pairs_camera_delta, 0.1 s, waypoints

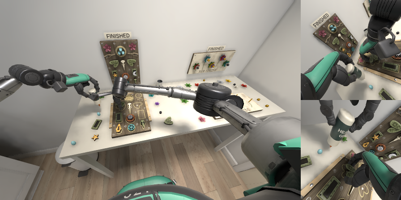R -183 25 590, -2 71 71, -45 -64 63, 41, tips 15 18 125, 24 74 125, 6 74 125, -10 41 61, -22 40 55. L -288 -36 500, 7 57 82, -47 75 -47, 28, tips 15 -25 124, 24 -68 125, 6 -68 125, -10 -43 56, -22 -42 51. Base. Head -12 42. Camera 499, 2 -69 -72

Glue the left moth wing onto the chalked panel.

R: position x=-1 y=+2 z=+2 rotation rx=-0.1 ry=-0.6 rz=+0.2 grip=-15 thumb thumb_x=+1 thumb_y=+6 thumb_z=-1 index index_x=+0 index_y=-2 index_z=+0 middle middle_x=+0 middle_y=-1 middle_z=-1 ring ring_x=+0 ring_y=-1 ring_z=+1 little little_x=+0 little_y=+0 little_z=+1 | L: position x=+1 y=+0 z=+0 rotation rx=-0.6 ry=+0.3 rz=+0.2 grip=-15 thumb thumb_x=+0 thumb_y=-9 thumb_z=-2 index index_x=-1 index_y=+3 index_z=+0 middle middle_x=+0 middle_y=+4 middle_z=-1 ring ring_x=+0 ring_y=+0 ring_z=+0 little little_x=+1 little_y=+1 little_z=+1 | base forward=+0 left=+0 turn_left=+0.0 | head pan=+0.0 tilt=-0.1
